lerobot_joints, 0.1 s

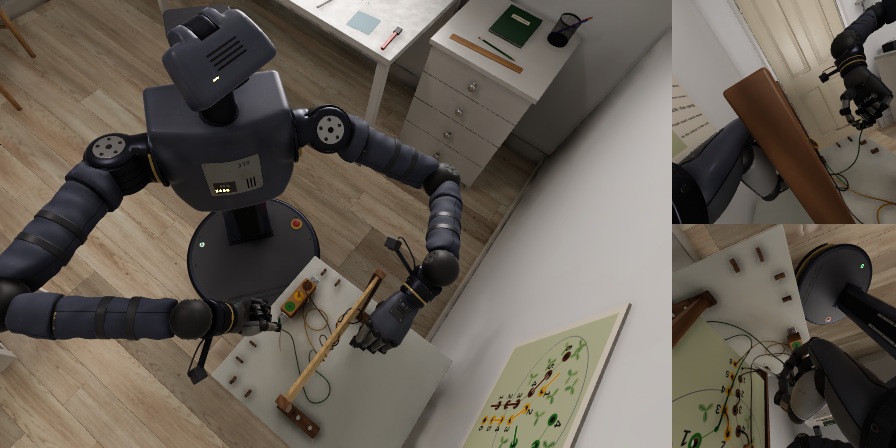R joints 98 39 -100 116 -71 47 5, 453 30 894, 25 92 -29, -39 -18 -90, 0, tips 18 37 106, 20 51 107, 7 45 64, -10 42 57, -22 41 52. L joints 47 59 -33 108 109 -51 -24, 530 171 952, 15 -53 -83, -50 68 -53, 7, tips 17 -31 107, 18 -64 108, 6 -43 74, -10 -40 66, -21 -39 59. Torso joints 549. Base. Camera 645 14 1791, -40 20 -89, 28 96 9
{"right_j1.pos": 98.3, "right_j2.pos": 39.3, "right_j3.pos": -99.7, "right_j4.pos": 115.5, "right_j5.pos": -70.5, "right_j6.pos": 46.6, "right_j7.pos": 5.4, "right_grip.pos": 0, "right_thumb_x.pos": 17.9, "right_thumb_y.pos": 36.8, "right_thumb_z.pos": 105.8, "right_index_x.pos": 19.6, "right_index_y.pos": 51.3, "right_index_z.pos": 107.4, "right_middle_x.pos": 6.7, "right_middle_y.pos": 44.6, "right_middle_z.pos": 64.4, "right_ring_x.pos": -9.8, "right_ring_y.pos": 42.1, "right_ring_z.pos": 57.1, "right_little_x.pos": -22.0, "right_little_y.pos": 41.3, "right_little_z.pos": 52.4, "left_j1.pos": 47.4, "left_j2.pos": 59.1, "left_j3.pos": -33.1, "left_j4.pos": 107.6, "left_j5.pos": 109.4, "left_j6.pos": -51.1, "left_j7.pos": -23.9, "left_grip.pos": 8, "left_thumb_x.pos": 17.4, "left_thumb_y.pos": -31.1, "left_thumb_z.pos": 106.5, "left_index_x.pos": 17.8, "left_index_y.pos": -63.7, "left_index_z.pos": 107.9, "left_middle_x.pos": 6.5, "left_middle_y.pos": -43.4, "left_middle_z.pos": 74.2, "left_ring_x.pos": -9.5, "left_ring_y.pos": -40.0, "left_ring_z.pos": 66.0, "left_little_x.pos": -21.4, "left_little_y.pos": -39.1, "left_little_z.pos": 59.1, "t1.pos": 549.4, "forward.pos": 0.0, "left.pos": 0.0, "turn_left.pos": 0.0}

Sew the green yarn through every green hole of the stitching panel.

{"right_j1.pos": 95.6, "right_j2.pos": 39.5, "right_j3.pos": -97.0, "right_j4.pos": 113.0, "right_j5.pos": -69.1, "right_j6.pos": 48.0, "right_j7.pos": -11.0, "right_grip.pos": 0, "right_thumb_x.pos": 18.2, "right_thumb_y.pos": 39.3, "right_thumb_z.pos": 104.1, "right_index_x.pos": 20.2, "right_index_y.pos": 47.7, "right_index_z.pos": 105.3, "right_middle_x.pos": 6.7, "right_middle_y.pos": 44.6, "right_middle_z.pos": 64.3, "right_ring_x.pos": -9.9, "right_ring_y.pos": 42.3, "right_ring_z.pos": 56.8, "right_little_x.pos": -21.7, "right_little_y.pos": 41.4, "right_little_z.pos": 52.5, "left_j1.pos": 46.8, "left_j2.pos": 59.1, "left_j3.pos": -33.1, "left_j4.pos": 107.7, "left_j5.pos": 109.4, "left_j6.pos": -50.8, "left_j7.pos": -24.4, "left_grip.pos": 8, "left_thumb_x.pos": 17.4, "left_thumb_y.pos": -31.2, "left_thumb_z.pos": 106.5, "left_index_x.pos": 18.0, "left_index_y.pos": -63.9, "left_index_z.pos": 107.7, "left_middle_x.pos": 6.5, "left_middle_y.pos": -43.5, "left_middle_z.pos": 74.4, "left_ring_x.pos": -9.6, "left_ring_y.pos": -40.0, "left_ring_z.pos": 66.1, "left_little_x.pos": -21.3, "left_little_y.pos": -39.1, "left_little_z.pos": 59.2, "t1.pos": 553.1, "forward.pos": 0.0, "left.pos": 0.0, "turn_left.pos": 0.0}
